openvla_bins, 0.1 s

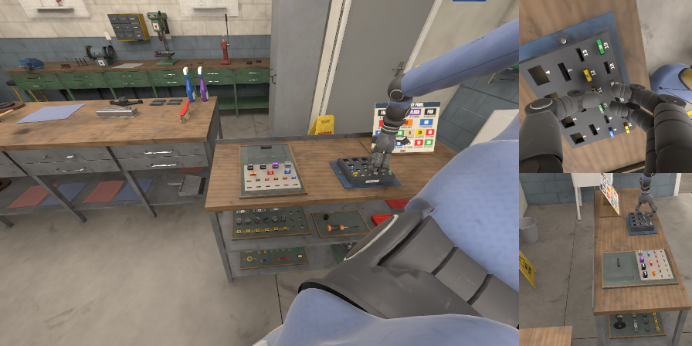R 529 -25 862, 1 81 58, -30 56 -77, 11, tips 0 -17 158, 15 17 160, -15 16 160. Base. Head -37 40. Camera 612, 0 -76 -65

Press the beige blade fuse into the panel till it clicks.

128 129 129 128 128 128 21 128 128 128 128 128 128 128 128 128 128 128 128 128 128
